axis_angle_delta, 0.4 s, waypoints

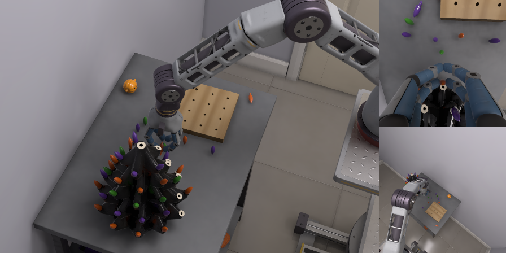R 869 289 98, 5 0 -100, -99 -13 -5, 0, tips 18 -5 146, 18 8 146, -18 12 147, -18 -13 147. Camera 486 1271 1545, 18 -58 -79, -93 -35 4

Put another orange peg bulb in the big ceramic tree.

position: -0.2 1.1 0.3; thumb: 0.0 0.3 -0.1; index: 0.0 -0.3 -0.1; middle: 0.0 -0.7 -0.2; ring: 0.0 0.6 -0.3
